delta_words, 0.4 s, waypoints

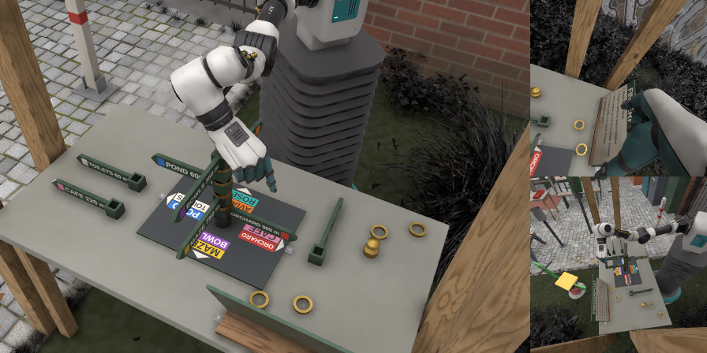R 6 753 707, 10 99 11, 75 0 -67, 71, tips 15 -12 123, 15 104 124, 7 43 74, -10 40 66, -21 39 59. Base. Camera 1187, 3 73 68, 100 -4 0

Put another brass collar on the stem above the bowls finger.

R right 0 tipaway 0 close 1t500500500i501502499m500500500r500501500l500500499 B581563501
